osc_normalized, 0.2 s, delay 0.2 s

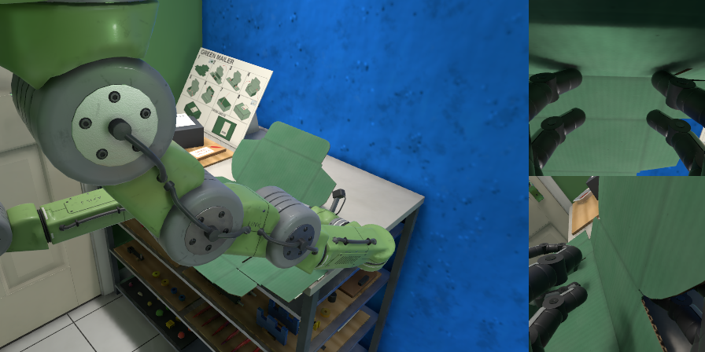R 636 -117 892, 32 93 -18, 79 -37 -50, 51, tips 18 -34 146, 18 34 146, -18 34 146, -18 -34 146. L 580 58 850, 84 -14 -52, 16 99 0, 52, tips 18 34 147, 18 -35 147, -18 -34 147, -18 34 147. Base. Camera -123 -512 1459, 74 47 -49, 56 -82 6

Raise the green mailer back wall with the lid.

[-0.043, -0.205, 0.012, 0.003, 0.016, -0.071, 0.18, 0.000, 0.000, 0.000, 0.000, 0.000, 0.000, 0.000, 0.000, 0.000, 0.000, 0.000, 0.000, 0.000, 0.000, 0.000, 0.000, 0.000, 0.000, 0.10, 0.000, 0.000, 0.000, 0.000, 0.000, 0.000, 0.000, 0.000, 0.000, 0.000, 0.000, 0.000, 0.000, 0.000, 0.000]
